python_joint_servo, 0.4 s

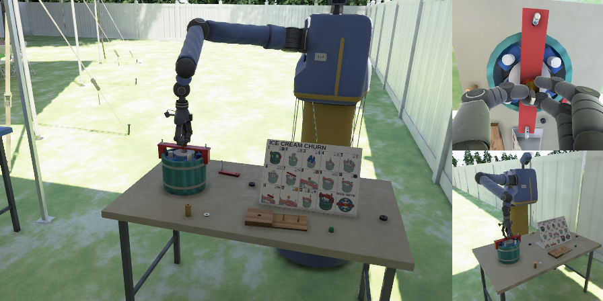R joints 103 53 -123 79 -69 11 -69, 828 -578 222, -1 -1 -100, -100 -7 1, 0, tips 0 -9 153, 15 21 163, -15 -2 154. Torso joints 781. Base. Camera 2351 190 822, -88 -32 -35, -34 94 1
arm.servo_j([1.793, 0.921, -2.151, 1.370, -1.209, 0.196, -1.197])
arm.gripper.move(0.000)
arm.move_thumb(0.000, -0.009, 0.153)
arm.move_index(0.015, 0.021, 0.163)
arm.move_middle(-0.015, -0.002, 0.154)
torso.move(0.781)
base.move(0.000, 0.000, 0.000)

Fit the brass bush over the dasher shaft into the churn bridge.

arm.servo_j([1.794, 0.925, -2.149, 1.377, -1.212, 0.195, -1.193])
arm.move_thumb(0.000, -0.011, 0.152)
arm.move_index(0.015, 0.024, 0.163)
arm.move_middle(-0.015, 0.000, 0.153)
